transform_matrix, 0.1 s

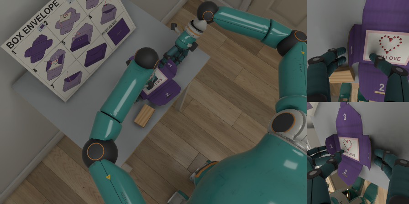R 524 -230 845, 6 67 -74, -6 -74 -67, 73, tips 0 -46 146, 12 45 147, -12 45 147. L 517 -80 825, 1 13 -99, -7 -99 -13, 52, tips 0 35 145, 12 -34 147, -12 -34 146. Base. Camera 258 116 1748, 21 -21 -96, -70 -71 0
right matrix: 0.996 -0.059 0.062 0.524 -0.085 -0.739 0.669 -0.230 0.006 -0.672 -0.741 0.845; gripper: 0.073; thumb: 0.000 -0.046 0.146; index: 0.012 0.045 0.147; middle: -0.012 0.045 0.147
left matrix: 0.997 -0.073 0.010 0.517 -0.074 -0.988 0.133 -0.080 0.000 -0.134 -0.991 0.825; gripper: 0.052; thumb: 0.000 0.035 0.145; index: 0.012 -0.034 0.147; middle: -0.012 -0.034 0.146
base: 0.000 0.000 0.000

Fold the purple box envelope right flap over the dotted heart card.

right matrix: 0.996 -0.057 0.061 0.525 -0.084 -0.733 0.676 -0.215 0.006 -0.678 -0.735 0.844; thumb: 0.000 -0.045 0.146; middle: -0.012 0.044 0.147
left matrix: 0.997 -0.073 0.008 0.517 -0.073 -0.988 0.135 -0.078 -0.002 -0.135 -0.991 0.820; gripper: 0.053; thumb: 0.000 0.036 0.145; index: 0.012 -0.034 0.146; middle: -0.012 -0.034 0.147
